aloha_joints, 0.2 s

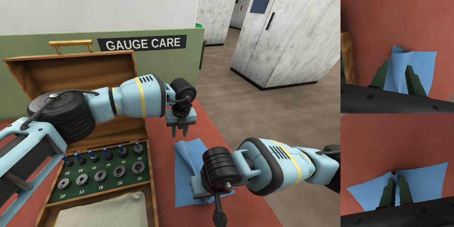R joints 88 36 -87 133 -112 95 86, 313 -119 22, 0 -1 -100, -15 99 -1, 10. L joints 111 2 -94 70 -89 86 -105, 525 -39 94, -1 0 -100, 12 -99 0, 36. Torso joints 446. Base. Head 0 41. Camera 175 0 517, 75 0 -66, 0 -100 0
[1.938, 0.033, -1.645, 1.216, -1.546, 1.500, -1.838, 0.32, 1.528, 0.636, -1.515, 2.315, -1.953, 1.660, 1.509, 0.09, 0.446, 0.000, 0.000, 0.000, -0.001, 0.720]

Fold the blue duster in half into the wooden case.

[1.921, 0.042, -1.645, 1.228, -1.531, 1.509, -1.923, 0.23, 1.528, 0.636, -1.515, 2.315, -1.953, 1.660, 1.508, 0.05, 0.446, 0.000, 0.000, 0.000, 0.001, 0.720]
